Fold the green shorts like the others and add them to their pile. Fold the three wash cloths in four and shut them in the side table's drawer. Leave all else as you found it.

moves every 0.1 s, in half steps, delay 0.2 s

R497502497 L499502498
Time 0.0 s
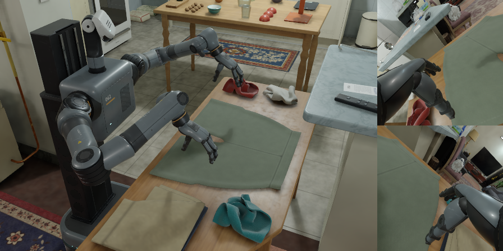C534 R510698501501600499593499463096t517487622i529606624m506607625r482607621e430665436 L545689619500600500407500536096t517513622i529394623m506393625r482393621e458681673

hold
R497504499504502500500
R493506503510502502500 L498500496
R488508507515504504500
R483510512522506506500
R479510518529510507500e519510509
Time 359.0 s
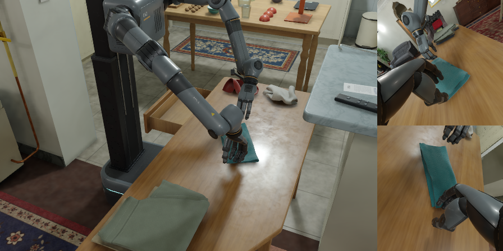C534 R540718515477594476565533568034t517521624i526572625m506572625r485572621e470621539 L559712584487598487523516596035t516479624i526427625m506427624r485427621e536609668

R487478501507512495500 L514508496498516501500e485560491
R492488501 Le494536496
L505502502500502500500
R500500504500500500500
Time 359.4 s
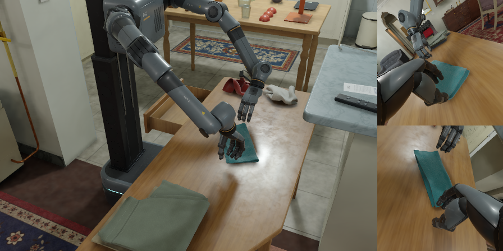C534 R536713514480597483574526562034t517521624i526572625m506572625r485572621e462615534 L562714583484598488537517591035t516479624i526427625m506427624r485427621e533623665

R501500502
hold
hold
R496496515501504497500t500499500i500501500m500501500r500501500
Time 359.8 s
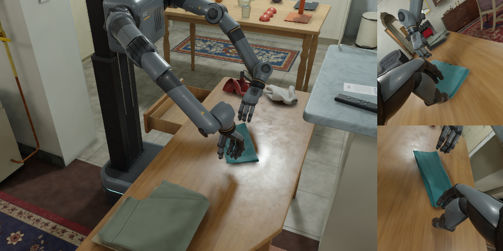C534 R536713514480597483574526562034t517521624i526572625m506572625r485572621e462615534 L562714583484598488538517591035t516479624i526427625m506427624r485427621e533624665

R488494527501508497500
R481492537502514495500
R477492547503516492500
R474490555503518492500
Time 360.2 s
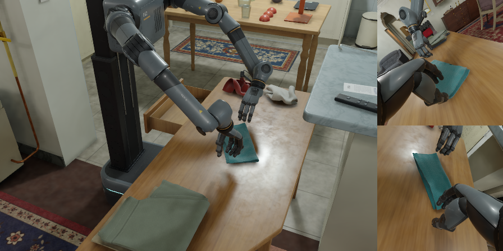C534 R535712518481597484577524560036t517521624i526573625m506573625r485573621e460613533 L563714583484598488537517591035t516479624i526427625m506427624r485427621e533624665

R474488560505520491500
R475490559505522491500 L499500503
R477492556505522491500
R478492555505520491500
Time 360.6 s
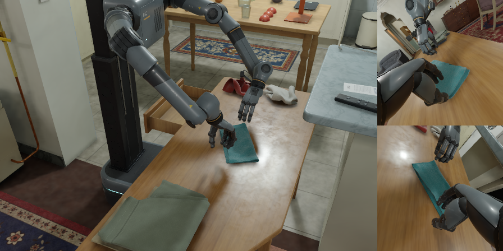C534 R530710530486598490586517548036t517521624i526573625m506573625r485573621e450605530 L562714583484598488537518591035t516479624i526427625m506427624r485427621e533624665

R482492554505520491500
R486494552505520491500
R488496551505522491500
R494496546503522492500
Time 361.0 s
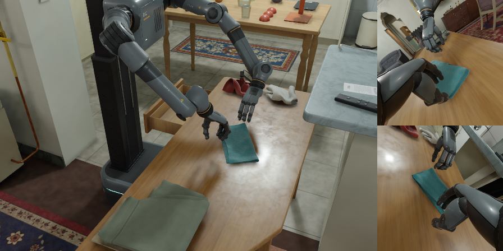C534 R525708541491600495593510535036t517521624i526573625m506573625r485573621e443600529 L562713583484598488537517591035t516479624i526427625m506427624r485427621e533624665

R498496545503520492500
R504498544503522492500
R509500540503524492500
R512500538503530492500
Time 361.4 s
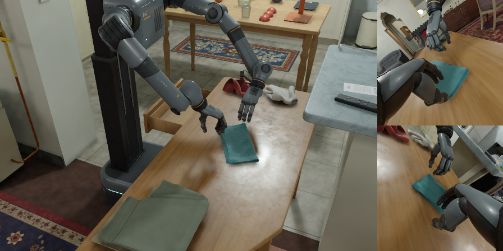C534 R524708551498600499598503519036t517521624i526573625m506573625r485573621e443596530 L562713583484598488537517591035t516479624i526427625m506427624r485427621e533624665

R513500536500534491500e530492509
R513500536499534492500e527502506 Le503510503
R513502534499536494500e524512505 L500502500498500501500
R513504534499536494500e523520503
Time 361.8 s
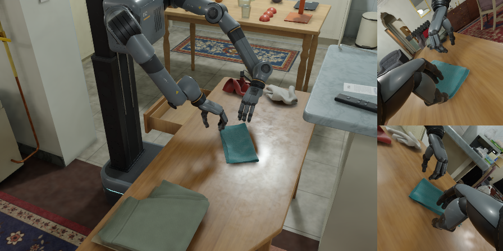C534 R527708559504600500600496496036t517521624i526573625m506573625r485573621e450593532 L562713583484598488537517591035t516479624i526427625m506427624r485427621e533624665

R513504534499534494500e523528503 L500500500
R514506533499534494500e522536501 L498502501e499508503
R514506533499536494500e522542501 L498502501e500512504
R514506533499536494500e523546503 L500502500e497512503
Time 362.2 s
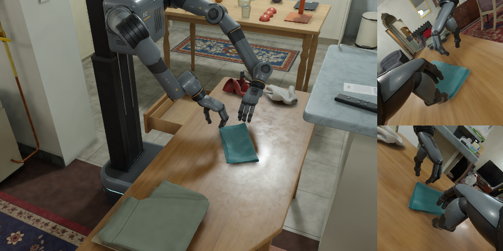C534 R530708566509600499594491467036t517521624i526573625m506573625r485573621e457599533 L562714582484598487537518591035t516479624i526427625m506427624r485427621e534626667

R516506532499536492500e527548506 Le497510499
R515508530499536492500e528552510 L497502499
R515510530499534494500e527554512 L497504499
R517510530499534494500 L497504499e496514502
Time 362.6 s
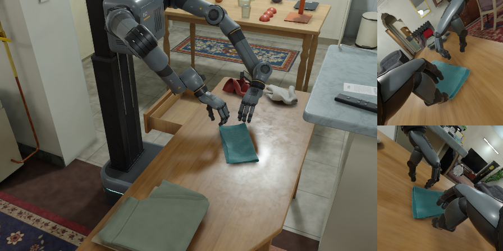C534 R534710572513599496581487443036t517521624i526573625m506573625r485573621e463609535 L562714582484598487537518591035t516479624i526427625m506427624r485427621e534628667

R518510527499534494500
R518508527499532494500 L500502500
R515510524498530495500
R514508516498524495500 L497502499e496514500
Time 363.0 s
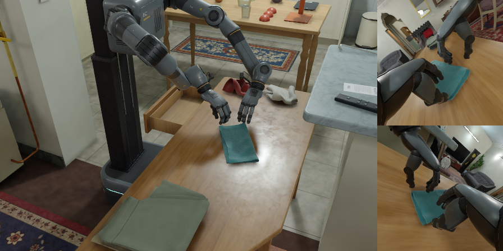C534 R537712578516598493563484424036t517521624i526573625m506573625r485573621e471618540 L562715581484598487537518591035t516479624i526427625m506427624r485427621e533630668

R509506511500516496500
R506504508499510498500
hold
R501500502500500500500
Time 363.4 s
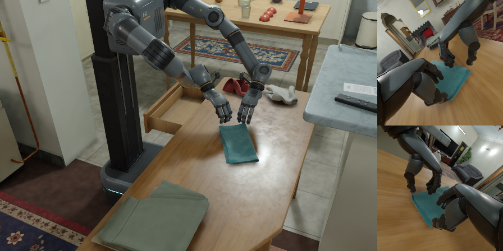C534 R539713580518598491552482416036t517521624i526573625m506573625r485573621e475622543 L562715581484598487537518591035t516479624i526427625m506427624r485427621e533631668

hold
R500500500 L500500500
R499504494501500502500 L504502498
R496506486502500504500 L508504499503500497500
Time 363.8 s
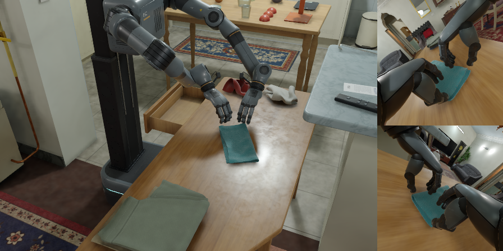C534 R539713580518598491551482416036t517521624i526573625m506573625r485573621e476623544 L562715581484598487537518591035t516479624i526427625m506427624r485427621e533631668

R496508480504498505500 L508504499505500496500
R496508482504498505500 L507502497503500497500e484522489
R498504490 Le489520494
hold
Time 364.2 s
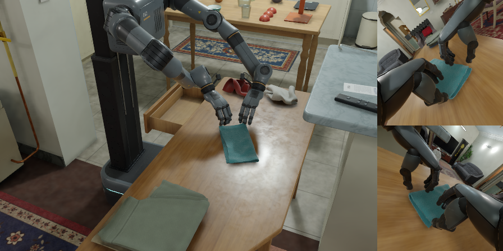C534 R539714577516599493553485416036t517521624i526573625m506573625r485573621e474622542 L563716580486598489538515591035t516479624i526427625m506427624r485427621e531634666

hold
L501500502
hold
hold
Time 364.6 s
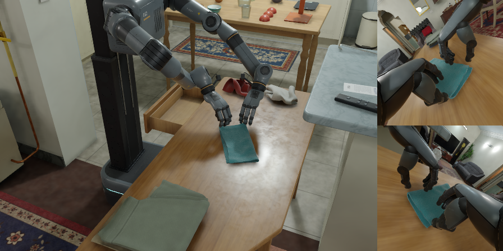C534 R538714576515599493553486416036t517521624i526573625m506573625r485573621e473621541 L564716580486598490538515591035t516479624i526427625m506427624r485427621e530636666

R501502502
R501512502e500508500 L499510503e499508498
R499528503e499522498 L499526503e499524498
R499538503e497536499 L501540502e498538496
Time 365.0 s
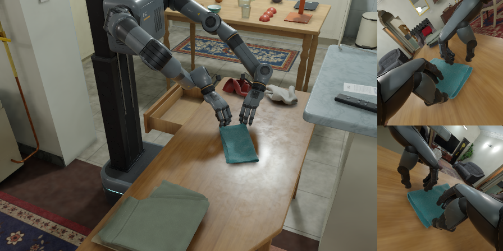C534 R538715576515599493553486416036t517521624i526573625m506573625r485573621e473621541 L564716580486598489538515591035t516479624i526427625m506427624r485427621e530636666

R501540502e497540497 L503540501e499540498
R502528499e497530497 L501528502e499528498
R500512500 Le499512498
R499502503
